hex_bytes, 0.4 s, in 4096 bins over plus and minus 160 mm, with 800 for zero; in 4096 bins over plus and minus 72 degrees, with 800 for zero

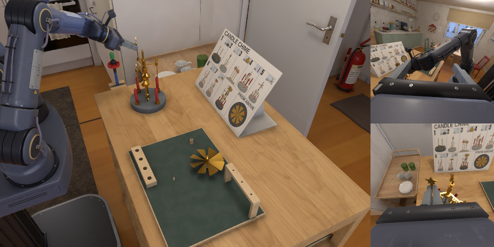R -220 565 1120, 74 58 35, 43 1 -90, 3. L -492 368 1121, 72 9 -69, -68 -12 -72, 110. Base. Camera 827, -1 66 75, 100 1 0

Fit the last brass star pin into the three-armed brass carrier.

79D7FD842800800800F4B800800800800800800000800800800
